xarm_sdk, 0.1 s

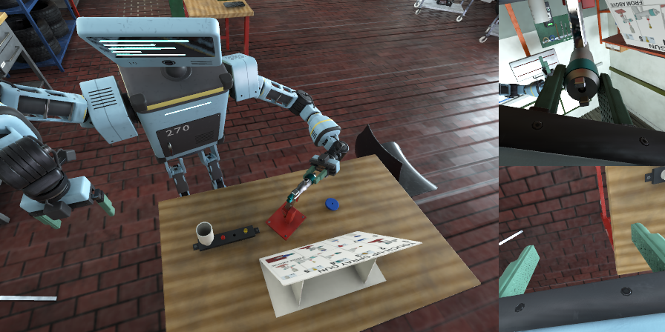R 437 -359 368, -1 0 -100, 18 98 0, 110. L 486 347 160, 33 -94 1, 87 31 39, 38. Base. Camera 846 -139 907, -54 31 -78, 46 89 3
right.set_servo_cartesian([437.4, -359.2, 368.4, -179.9, -0.6, 169.8])
right.set_gripper_position(850)
left.set_servo_cartesian([486.1, 347.4, 160.1, 88.4, 67.3, 17.9])
left.set_gripper_position(294)
base.move(0.0, 0.0, 0.0)

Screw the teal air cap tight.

right.set_servo_cartesian([437.0, -359.3, 368.6, -179.9, -0.6, 169.8])
left.set_servo_cartesian([486.0, 347.4, 161.1, 89.4, 38.0, 19.2])
left.set_gripper_position(220)
